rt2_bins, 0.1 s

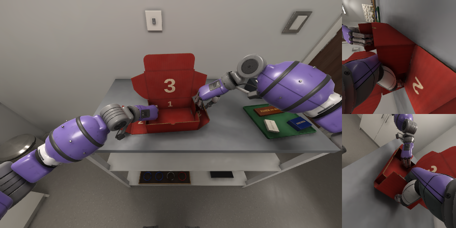R 544 -152 84, 21 -4 -98, 1 100 -4, 0, tips 15 39 123, 21 52 123, 4 55 124, -13 59 122. L 572 105 20, 78 13 -61, -10 99 9, 0, tips 14 -40 124, 21 -52 125, 3 -51 124, -12 -50 120. Base. Head 0 48. Camera 176 -1 444, 67 0 -74, 0 -100 0

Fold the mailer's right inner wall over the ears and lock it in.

0 127 135 130 128 128 128 255 128 126 130 128 129 129 128 128 129 128 128 128 128 128 128 128 128 128 255 128 128 128 128 128 128 128 128 128 128 128 128 128 128 128 128 128
